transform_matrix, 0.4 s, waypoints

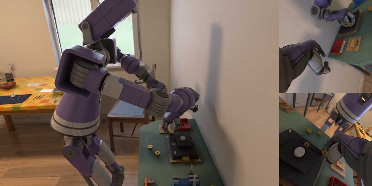R 408 -27 61, 0 0 -100, -100 -6 0, 18, tips 15 31 124, 24 63 125, 7 63 125, -10 43 56. L 390 248 137, 34 6 -94, -71 67 -22, 10, tips 18 -29 107, 18 -64 108, 6 -44 74, -10 -41 66. Base. Camera 266 -961 686, -2 92 -38, 100 -1 -6
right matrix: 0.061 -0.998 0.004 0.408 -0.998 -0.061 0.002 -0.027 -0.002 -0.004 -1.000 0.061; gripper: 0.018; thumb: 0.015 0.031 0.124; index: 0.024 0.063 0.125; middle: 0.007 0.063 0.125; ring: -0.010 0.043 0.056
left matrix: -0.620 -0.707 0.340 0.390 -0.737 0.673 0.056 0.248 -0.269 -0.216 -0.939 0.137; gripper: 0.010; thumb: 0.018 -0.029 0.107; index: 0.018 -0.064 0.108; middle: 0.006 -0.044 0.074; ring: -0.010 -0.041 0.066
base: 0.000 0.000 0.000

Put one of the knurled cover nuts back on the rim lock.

right matrix: -0.589 -0.808 0.004 0.407 -0.808 0.589 -0.005 -0.028 0.001 -0.006 -1.000 0.060; gripper: 0.002; thumb: 0.017 0.048 0.119; index: 0.023 0.056 0.123; middle: 0.006 0.053 0.121
left matrix: -0.620 -0.707 0.340 0.390 -0.737 0.673 0.056 0.248 -0.268 -0.216 -0.939 0.137; ring: -0.010 -0.041 0.065
